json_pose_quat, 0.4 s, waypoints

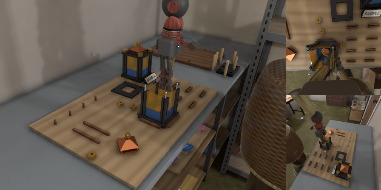R 441 204 127, 0 0 -100, 15 -99 0, 3. Camera -21 871 546, 56 -66 -50, -74 -67 5
{"arm": {"position": [0.441, 0.204, 0.127], "rotation": [0.002, 0.997, 0.077, 0.002], "gripper": 0.003}}

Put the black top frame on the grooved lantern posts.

{"arm": {"position": [0.441, 0.204, 0.130], "rotation": [0.003, 0.998, 0.069, 0.000], "gripper": 0.013}}
